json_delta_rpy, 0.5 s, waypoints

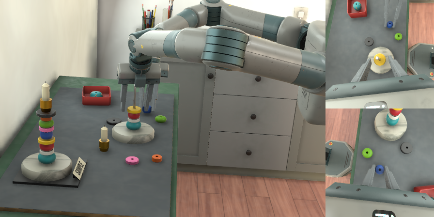R 659 -90 38, 0 39 -92, 100 -1 0, 33. L 681 115 117, 11 -38 -92, -96 -27 0, 65. Camera 488 1752 743, 6 -93 -36, -99 -8 6

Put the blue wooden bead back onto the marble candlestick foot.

{"right": {"position": {"x": 4.7, "y": 51.9, "z": 102.5}, "grip": 0.22}, "left": {"position": {"x": -17.7, "y": 103.4, "z": -17.2}, "grip": 0.48}}
